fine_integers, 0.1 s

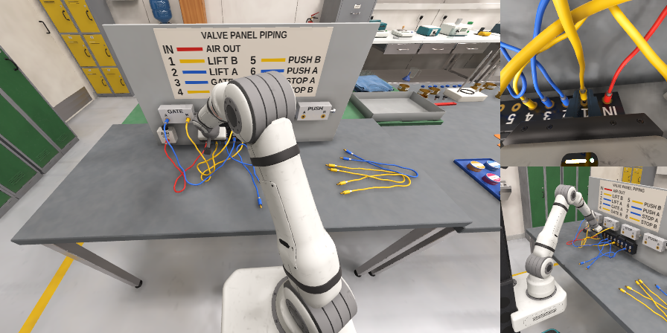R 678 261 74, 53 -2 -85, 3 100 0, 13. Base. Head -3 46. Camera 5 145 597, 70 -4 -72, -6 -100 0
67818,26103,7401,421,25800,-166,1251,0,0,0,-604,7999

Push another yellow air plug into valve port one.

68658,26059,7416,409,25760,-174,0,9,1,0,-604,7999
